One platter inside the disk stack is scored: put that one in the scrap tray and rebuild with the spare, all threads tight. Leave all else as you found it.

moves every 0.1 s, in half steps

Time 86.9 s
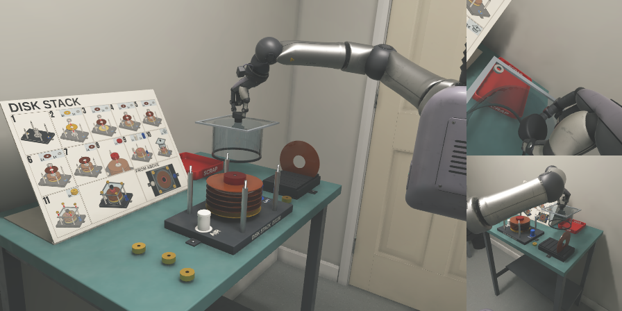C516 R506548520500600500442500582017t513519604i513559605m505538553r491536546e597504504

R500610497e499546516
R502586496
R502560496
R502540496
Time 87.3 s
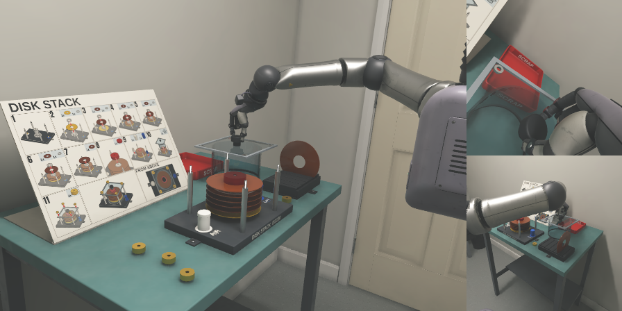C516 R506563520500600500442500582017t513519604i513559605m505538553r491536546e596511506

R502524496
R500510497
hold
hold
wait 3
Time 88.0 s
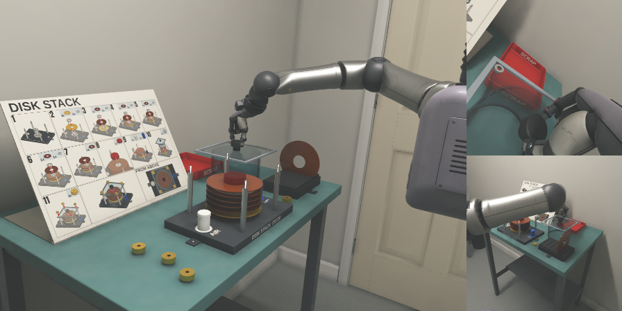C516 R506566520500600500442500582017t513519604i513559605m505538553r491536546e596512506

R501494494
hold
hold
hold
R500496497t502519495i502481494
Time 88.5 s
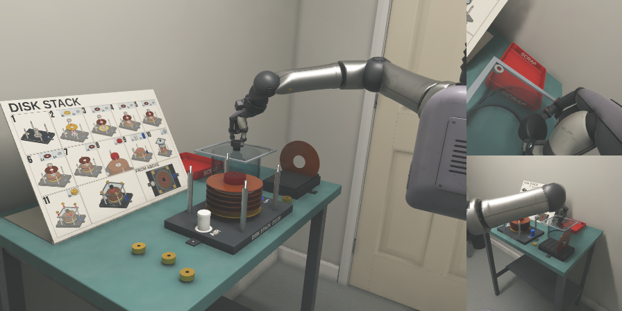C516 R506566520500600500442500582017t513519604i513559605m505538553r491536546e596512506

Rt501506499i501494499
Rt500499500i500501500
Rt500498500i501502500
Rt499497500i500503500
